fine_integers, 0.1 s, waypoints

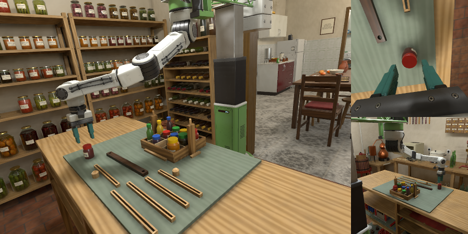R 890 -138 112, 0 0 -100, 100 1 0, 53. Base. Camera 1126 781 430, -63 -72 -29, -73 67 -9
89050,-13751,11217,22109,22287,-23,5266,0,0,0

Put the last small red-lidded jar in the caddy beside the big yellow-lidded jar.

89122,-13477,9575,22293,22138,-10,5266,-36,-17,8
